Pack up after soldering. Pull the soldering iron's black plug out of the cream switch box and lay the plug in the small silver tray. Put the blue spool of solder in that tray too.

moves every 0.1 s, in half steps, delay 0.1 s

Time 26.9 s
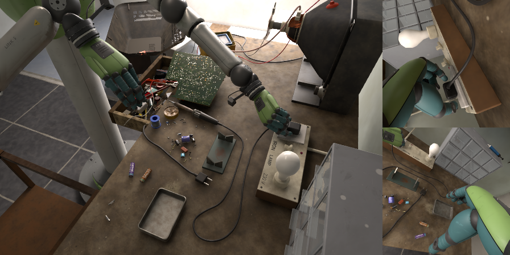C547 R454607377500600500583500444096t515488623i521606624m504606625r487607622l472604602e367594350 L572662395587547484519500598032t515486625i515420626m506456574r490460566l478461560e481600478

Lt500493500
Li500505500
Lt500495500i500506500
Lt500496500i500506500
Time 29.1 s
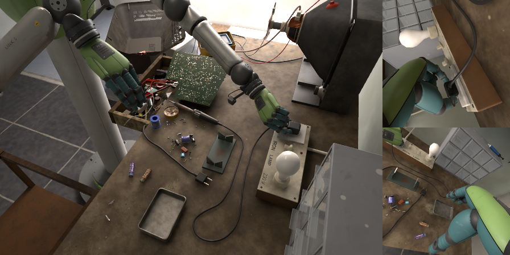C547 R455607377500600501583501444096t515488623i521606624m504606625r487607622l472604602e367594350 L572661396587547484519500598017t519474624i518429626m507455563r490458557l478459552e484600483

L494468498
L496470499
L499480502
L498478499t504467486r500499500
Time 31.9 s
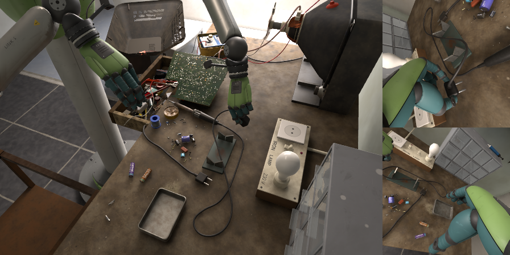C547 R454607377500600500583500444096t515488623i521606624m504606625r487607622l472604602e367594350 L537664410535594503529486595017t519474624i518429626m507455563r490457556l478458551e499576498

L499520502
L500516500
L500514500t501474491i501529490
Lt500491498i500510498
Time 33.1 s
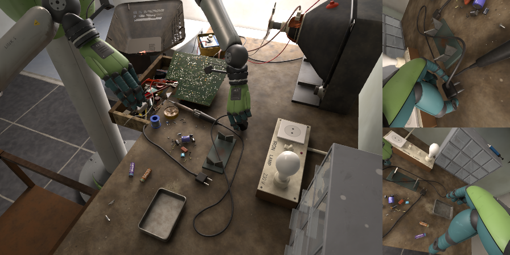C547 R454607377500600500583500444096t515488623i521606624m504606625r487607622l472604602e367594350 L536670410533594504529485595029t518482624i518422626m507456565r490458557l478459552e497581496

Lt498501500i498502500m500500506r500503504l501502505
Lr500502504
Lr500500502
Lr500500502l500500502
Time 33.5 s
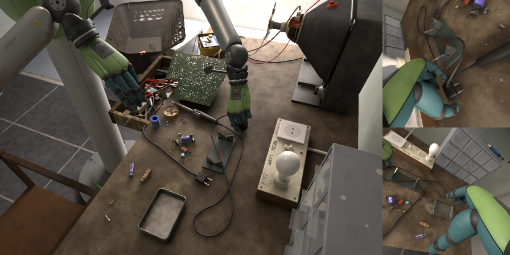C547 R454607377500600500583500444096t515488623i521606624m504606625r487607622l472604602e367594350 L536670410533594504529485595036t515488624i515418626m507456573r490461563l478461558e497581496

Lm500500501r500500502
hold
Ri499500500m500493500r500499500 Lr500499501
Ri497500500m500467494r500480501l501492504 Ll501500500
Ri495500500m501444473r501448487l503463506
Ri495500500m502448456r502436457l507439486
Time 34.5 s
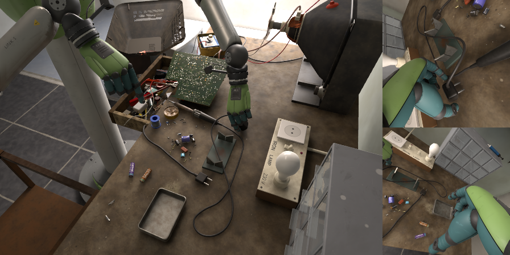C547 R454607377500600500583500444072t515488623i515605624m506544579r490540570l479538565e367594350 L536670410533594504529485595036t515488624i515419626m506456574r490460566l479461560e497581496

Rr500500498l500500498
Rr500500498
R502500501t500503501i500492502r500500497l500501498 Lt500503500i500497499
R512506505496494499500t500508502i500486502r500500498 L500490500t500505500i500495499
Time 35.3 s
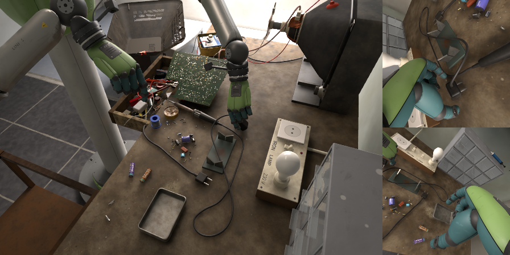C547 R459609379501600495587497452052t515499625i515589625m507543575r490540567l479539559e370595351 L537666411533594504529485595043t515492624i515413625m506456574r490460566l479461560e499577498

R567536523477466496500t500515500i501483499m500500497r500500497l500500498 L495442527
R577544530473458495500t500502500i499500500m499500500r500500499l500499500 L495436540500494500500
R585550530471454494500i500505500 L492436549500490500500e514430557
R586552535471454494500m500500501r500500501l500500501 L492438559500486500500
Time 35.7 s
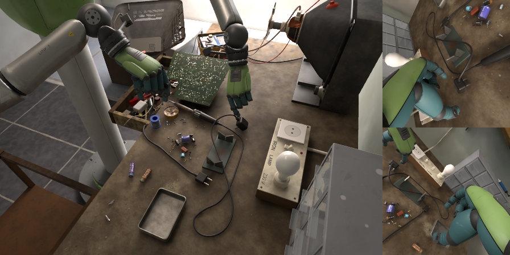C547 R473617383506598480596489476035t515510625i516578625m506543573r490540565l479539558e377597354 L536654417533594505527486595043t515493624i515413626m506456574r490460566l479461560e502567507

R585552536471454494500i500504500 L489446565502484501500
R585554539470452495500 L488450569502484501500
R585556539468452494500e547500525 L488456572500484503500
R581556541471454494500e546498526 L488460572499484502500e492478580
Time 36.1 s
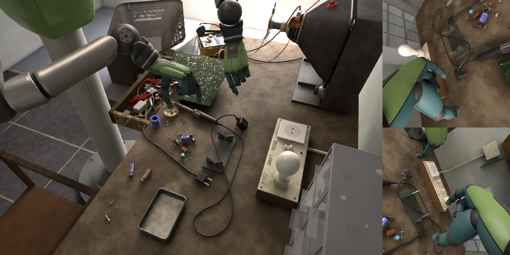C547 R493628390520591463598485514046t515505625i515588626m506543574r490540566l478539559e387599360 L533642430533594509516485598043t515493624i515413626m506456574r490460566l479461560e503553521

R578556541471454494500e548498530 L488464572500484500500e489488580
R576556544471454494500 L492472559500486500500
R573556544471454494500 L495484540502492501500
R569554543474456493500 L499492520502496501500
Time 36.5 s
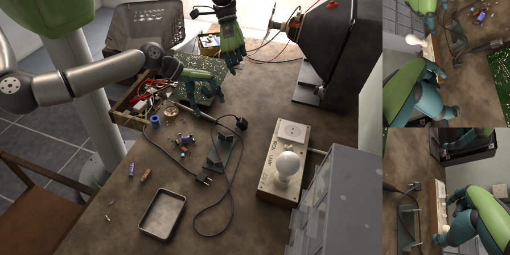C547 R511640399538580454586488549046t515505625i515588626m506543574r490540566l478539559e398598366 L531634445531594511505486599043t515493624i515413626m506456574r490460566l479461560e501549538

R560550541475460495500 L499498507
R550544537480466496500
R542538534484472497500
R532534530490482499500
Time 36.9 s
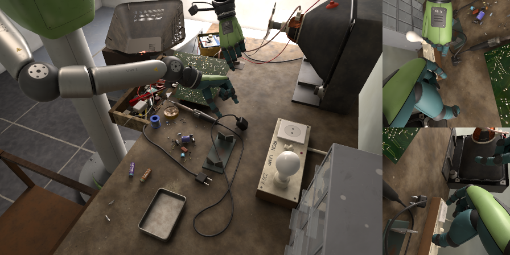C547 R525651408554570453567497574046t515505625i515588626m506543574r490540566l478539559e409596376 L531633448530594513503486599043t515493624i515413626m506456574r490460566l479461560e500548540

R528528526496492499500
R521520521
R515514516
R508508507
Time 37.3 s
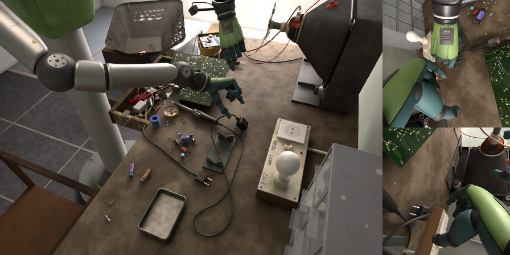C547 R531657413559567455561500579046t515505625i515588626m506543574r490540566l478539559e416596384 L531633448530594513503486599043t515493624i515413626m506456574r490460566l479461560e500548540

hold
hold
hold
R504508498500498500500t500504500i500496500
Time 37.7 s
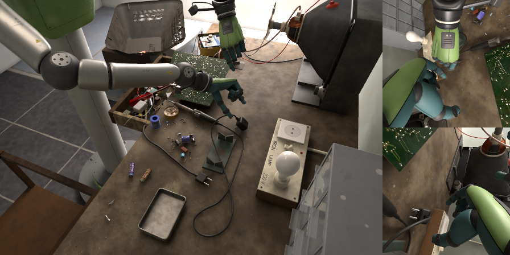C547 R532658414559567455561500579046t515505625i515588626m506543574r490540566l478539559e416597385 L531633448530594513503486599043t515493624i515413626m506456574r490460566l479461560e500548540

R507520495500494500500t500510500i500490500
R509532492500490500500t500507500i500493500
R512538489500488500500t500499500i500500499
R512540489500488500500t500501500i500498500
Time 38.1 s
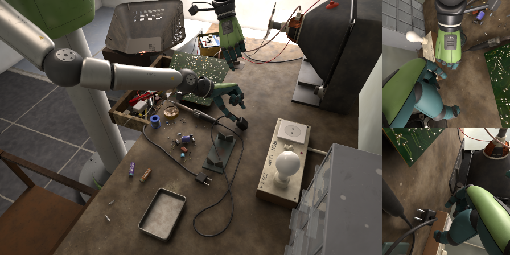C547 R534664413562567459556500583035t515512625i515581626m506543574r490540566l478539559e420594389 L531633448530594513503486599043t515493624i515413626m506456574r490460566l479461560e500548540

R511536491500490500500t500502500
R511528491t500503499
R509520492i500497500
R505518497t500514498i501485498m500500498r500501499l501500499
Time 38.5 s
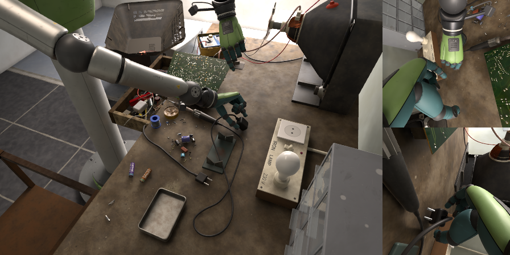C547 R537671411564567461552500585033t515514624i515579626m506543574r490540566l478539559e426590397 L531633448530594513503486599043t515493624i515413626m506456574r490460566l479461560e501548540

R504514498t500501500i500500499m499500500r500500501l501500500
Ri500503500m500500501
Ri500509501r500500501l500500501
Ri500503500
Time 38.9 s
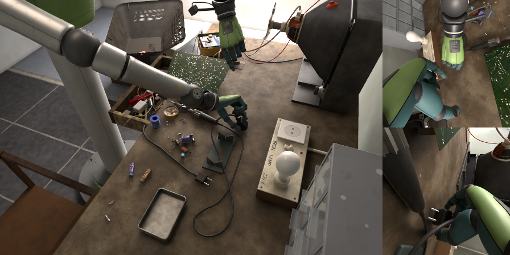C547 R537672411563567461552500585030t515516624i515578625m506543574r490540566l479539559e427590400 L531633448530594513503486599043t515493624i515413626m506456574r490460566l479461560e501548540

Rt500503500i500497500
Rt500506500i500495500
Ri500495500
Rt500504500i500495500
Rt500504500i500495500
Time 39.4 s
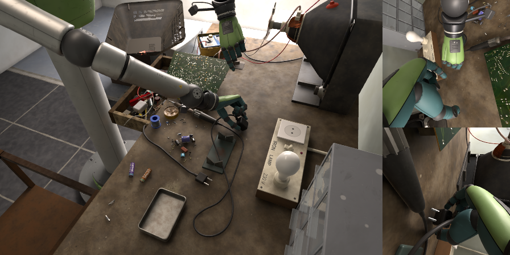C547 R537672411563567461552500585024t515520624i515574625m506543574r490540566l479539560e427590400 L531633448530594513503486599043t515493624i515413626m506456574r490460566l479461560e500548540

Rt500499500
Ri500495500
Rt500507499i500493499m499500500r500500499l500500499
Rt501521496i502481495m500500498r500500497l500500498
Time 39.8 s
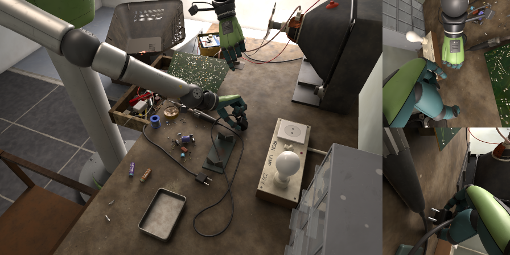C547 R537672411563567461552500585023t515519624i515570626m506543574r490540566l479539560e427590400 L531633448530594513503486599043t515493624i515413626m506456574r490460566l479461560e500548540

Rt503533490i505470489m500500497l501500497
Rt503535488i505468487r500500497
Rm500500497r500500497l501501497
Rt504534488m500500497r500500497
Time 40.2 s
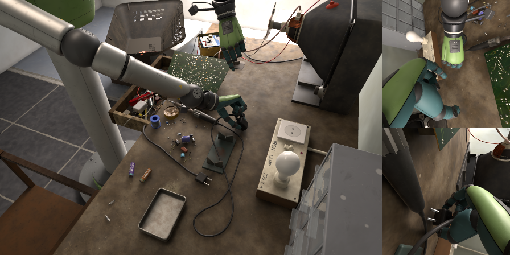C547 R537672411564567461552500585019t514523624i521568625m506544572r490540563l479539557e427590400 L531633448530594513503486599043t515493624i515413626m506456574r490460566l479461560e500548540

Ri501468487r500500497l500500498
Rt504535488m500500497r500500497l500500498
hold
R498490499t505535487i502467486m500500497r500501497l500501498
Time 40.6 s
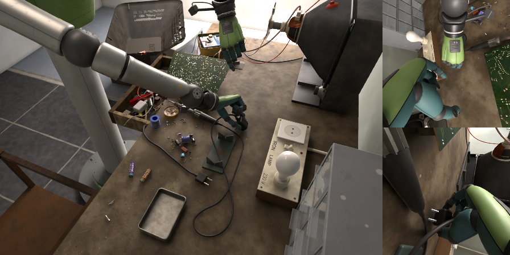C547 R537672411564567461552500585019t514523624i519568625m506544570r490540560l479540554e427590400 L531633448530594513503486599043t515493624i515413626m506456574r490460566l479461560e500548540

R500476497
R503460497
R504450498m500500497r499501499l500501498
R504436493
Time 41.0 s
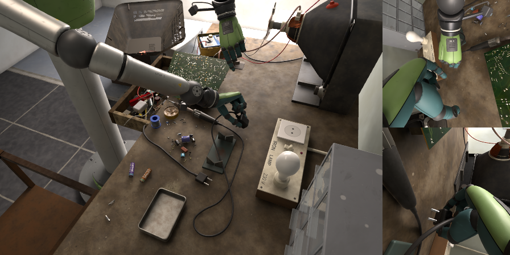C547 R537666411563567461552500585019t515523624i516568625m506545569r490541557l479541552e426586393 L531633448530594513503486599043t515493624i515413626m506456574r490460566l479461560e500548540

R505420488
R507408482500506500500t504536487m500500497r500501499
R509404474502514501500e484470454
R508402460503526503500e478486458
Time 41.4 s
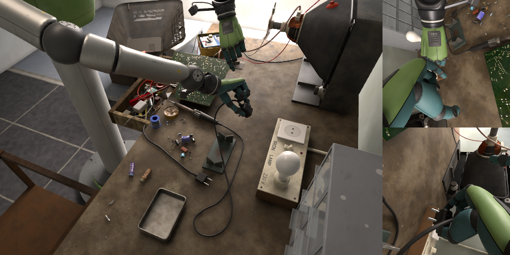C547 R539649407562567459555500584019t515523624i516568625m506545566r490542556l478542551e424577384 L531633448530594513503486599043t515493624i515413626m506456574r490460566l479461560e500548540

R505406449503534503500m500500497r500501500e482484466
R501416438503538500500e487476473
R496424425503538500500
R487438417502538501500
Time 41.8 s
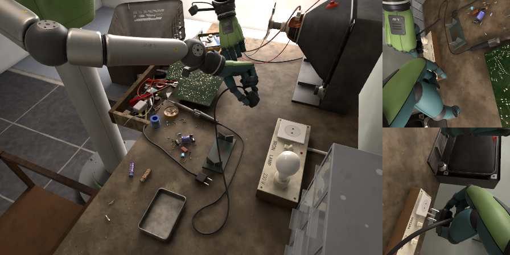C547 R539629395550569447574499568019t515523624i516568625m506545564r490543556l478542551e420572377 L531633448530594513503486599043t515493624i515413626m506456574r490460566l479461560e500548540

R479450411503538503500
R470466409503538503500
R463476408502538501500
R455488408502538501500e474490469
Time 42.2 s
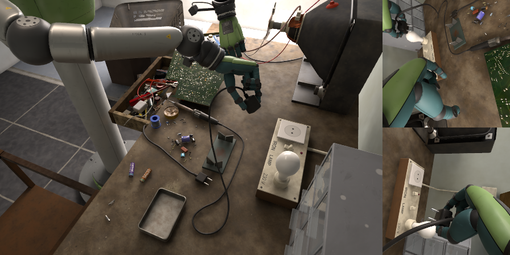C547 R533620375532571437590499544019t515523624i516568625m506545564r490543556l478542551e416569370 L531633448530594513503486599043t515493624i515413626m506456574r490460566l479461560e500548540

R449498409503538503500e472494468
R444510412503538503500e471502470
R439520421503538503500e471508472
R435528426502538501500e470512474
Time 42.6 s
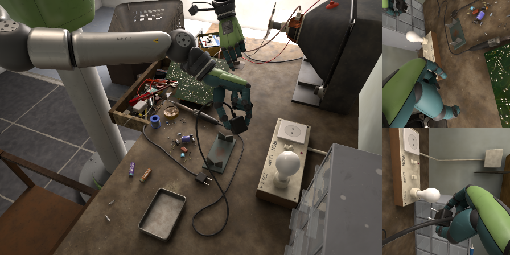C547 R522620358514572432598500520019t515523624i516568625m506545564r490543556l478542551e411568365 L531633448530594513503486599043t515493624i515413626m506456574r490460566l479461560e500548540

R432534431502538501500e470514477
R427544438503540503500e470518480
R426550445503540503500
R428558454502538501500
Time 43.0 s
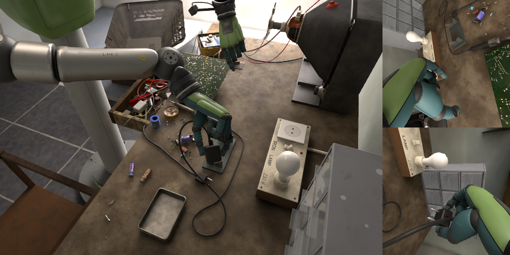C547 R506627342493574433600501491019t515523624i516568625m506545564r490543556l478542551e404572359 L531633448530594513503486599043t515493624i515413626m506456574r490460566l479461560e500548540

R428564464503538503500
R433568474503536503500
R436572482502534501500e487532502
R443574490502522501500
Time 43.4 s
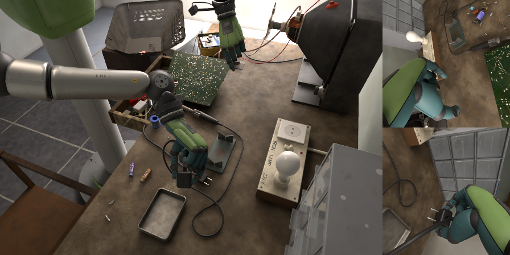C547 R490641334474575439593502464019t515523624i516568625m506545564r490543556l478542551e399579358 L531633448530594513503486599043t515493624i515413626m506456574r490460566l479461560e500548540

R453566497502510501500
R465558501
R475548505499500502500
R483538504
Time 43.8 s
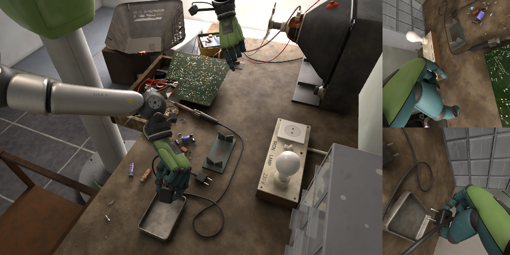C547 R479657333467575443588503454019t515523624i516568625m506545564r490543556l478542551e394587358 L531633448530594513503486599043t515493624i515413626m506456574r490460566l479461560e500548540

R490526502
R494514500
hold
R500500500
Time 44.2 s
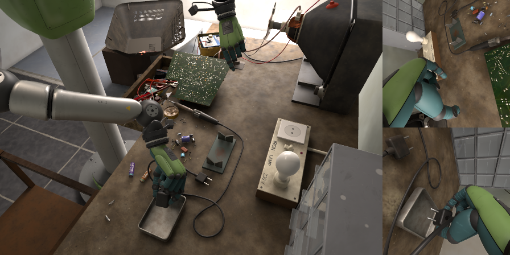C547 R477661334467575442589503454019t515523624i516568625m506545564r490543556l478542551e393589358 L531633448530594513503486599043t515493624i515413626m506456574r490460566l479461560e500548540

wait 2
R500504500500504500500
R503510500500510500500
R504518501500516500500
R504522501497520500500
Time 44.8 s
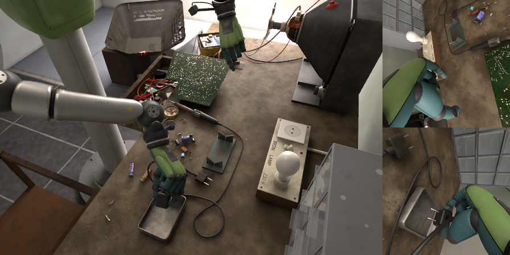C547 R477663334465575444587503451019t515523624i516568625m506545564r490543556l478542551e395590359 L531633448530594513503486599043t515493624i515413626m506456574r490460566l479461560e500548540

R504524498497520500500
R504522498497516500500
R500520500499510502500e520506520
R500520500
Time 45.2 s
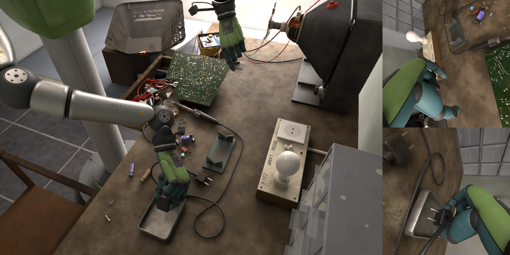C547 R477667334458574448579503439019t515523624i516568625m506545564r490543556l478542551e401594366 L531633448530594513503486599043t515493624i515413626m506456574r490460566l479461560e501548540

R501516498
R500516500t503535488i505467487
Rt502526492i503477492m500499501r500499502l500499501
Rt501507499i501496499m500498506r500497504l501498506
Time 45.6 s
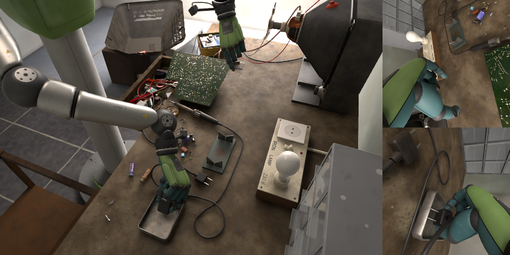C547 R477672334456574449578503438019t515523624i515568625m506545564r490543556l478542551e403595368 L531633448530594513503486599043t515493624i515413626m506456574r490460566l479461560e500548540

Rt500493500i501510500m500499505r500498508l501498505
R500500500t500490500i500512500m500499509r500499507l501498507
Rt499489500i499512500m500500508r500500505
Rt499494500i499506500m500500505l500500503
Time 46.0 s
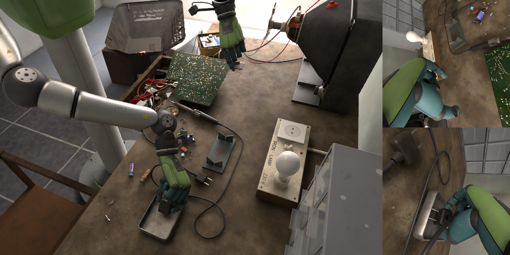C547 R477671334456574448578503438030t515516624i515578625m506543571r490540564l479539557e403595368 L531633448530594513503486599043t515493624i515413626m506456574r490460566l479461560e500548540

Rt500499500i500501500r500500502
Rr500500501
hold
Ri500499500
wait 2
R502484501t500499500i500501500
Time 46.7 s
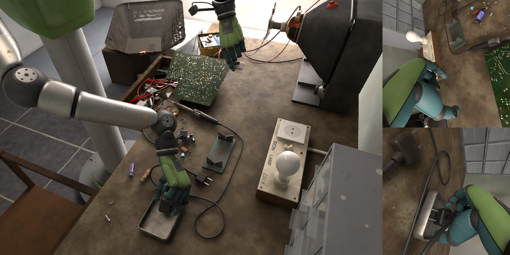C547 R477672334456574448578503438034t515513624i515580625m506544575r490540566l479539559e403595368 L531633448530594513503486599043t515493624i515413626m506456574r490460566l479461560e500548540

R500466503
R500450506
R500440513501498498500t500497500i500503500
R496426536510490498500t500496500i500504500e471458457
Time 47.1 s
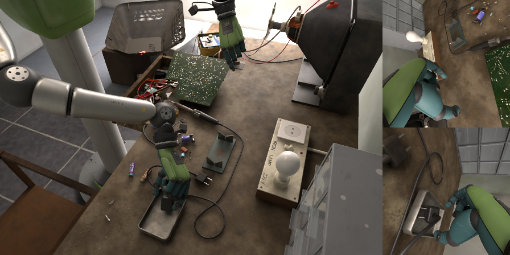C547 R478661335457574448579502439036t515512624i515582625m506544575r490540566l479539559e400591364 L531633448530594513503486599043t515493624i515413626m506456574r490460566l479461560e500548540

R486420559518478497500t500497500i500502500e455452445
R480432585525470495500t500496500i500503500
R474452604529466494500
R470472614532462493500
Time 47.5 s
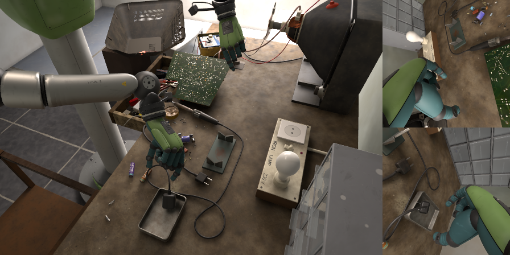C547 R474647353471584454590508457042t515508625i515586625m506544575r490540566l479539559e389583353 L531633448530594513503486599043t515493624i515413626m506456574r490460566l479461560e500548540

R469484619534460495500i500501500e453494475
R470494621534462495500e462498483
R471498620532462493500
R469506619532462493500
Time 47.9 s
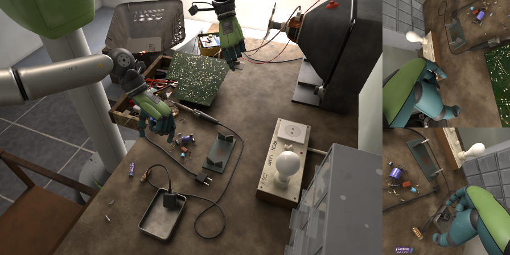C547 R469645376485593467598510483044t515506624i515586625m506544575r490540566l479539559e382582350 L531633448530594513503486599043t515493624i515413626m506456574r490460566l479461560e500548540

R469512619534462495500
R472516610531464495500
R474518601528466495500e485518503
R478522584525472495500e489516504
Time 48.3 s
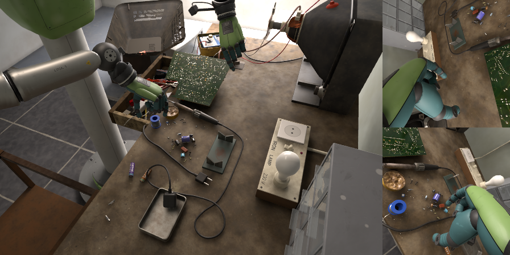C547 R463648401496599486599506513044t515506624i515586625m506544575r490540566l479539559e376587349 L531633448530594513503486599043t515493624i515413626m506456574r490460566l479461560e500548540

R484526565520478496500
R489526543515484497500
R495522525510488498500
R497516510506494500500
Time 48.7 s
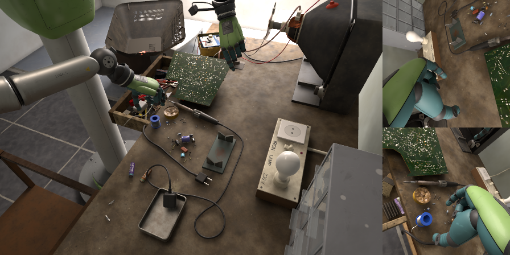C547 R460653415500600499596500529044t515506624i515586625m506544575r490540566l479539559e374591350 L531633448530594513503486599043t515493624i515413626m506456574r490460566l479461560e500548540

R499506502
hold
hold
R502510501t500504500i500495500
R500522503
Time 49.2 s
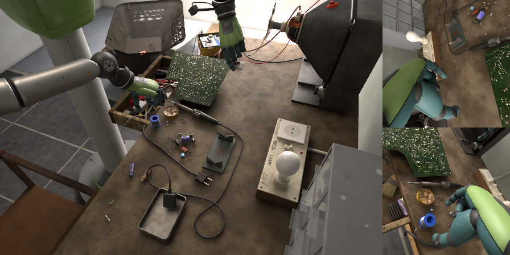C547 R459654415500600500595500530044t515506624i515586625m506544575r490540566l479539559e374592350 L531633448530594513503486599043t515493624i515413626m506456574r490460566l479461560e500548540

R502538504t500504500i500495500
R502548504t500504500i500496500
R502548504
R502544504t500503500
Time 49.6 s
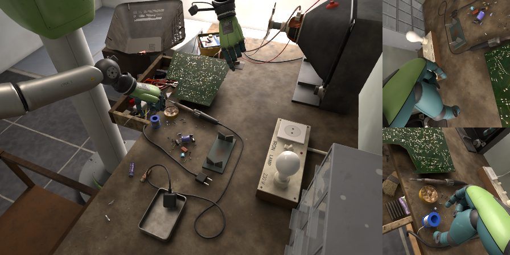C547 R460661416500600500595500530037t515511624i515581625m506544575r490540566l479539559e374596352 L531633448530594513503486599043t515493624i515413626m506456574r490460566l479461560e500548540

R500536503t500501500i500498500
R500528500t501506499i501492499m500500498r500500499l500500499
R500522500t500501500i500499500m500500499r499500500l501500500
R500518500t500501500i500502500r499500500l500500501
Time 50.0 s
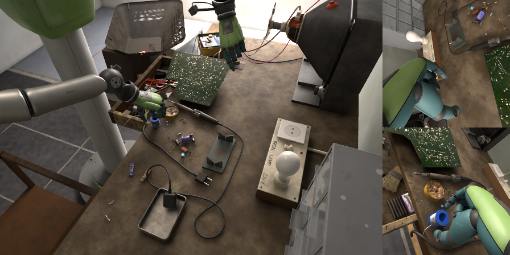C547 R460670416500600500596500530029t515515624i516575625m506544574r490540566l479539559e374600355 L531633448530594513503486599043t515493624i515413626m506456574r490460566l479461560e500548540

Rm500500501r500500501l500500501
R500502500
Rt500503500i500497500
Rt500505500i500495500
Rt500505500
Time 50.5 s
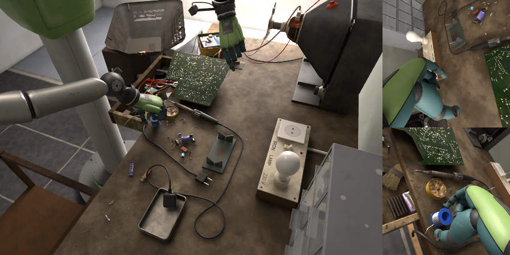C547 R460672416500600500595500530031t515515624i515578625m506544574r490540566l478539560e374601355 L531633448530594513503486599043t515493624i515413626m506456574r490460566l479461560e500548540

Rt500505500i500496500
Rt500504500i500496500
Rt500504500i500496500
Rt500504500i500496500
